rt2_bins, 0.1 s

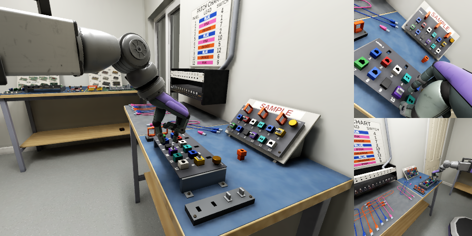R 609 317 99, -8 -2 -100, 98 18 -8, 3, tips 21 29 123, 21 65 123, 5 29 74, -8 27 70, -18 29 63. Base. Camera 530 -89 285, 22 93 -29, 97 -23 2

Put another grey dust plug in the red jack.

0 139 111 128 129 126 128 246 128 128 128 128 128 128 128 128 128 128 128 128 128 128 128 128 128 128
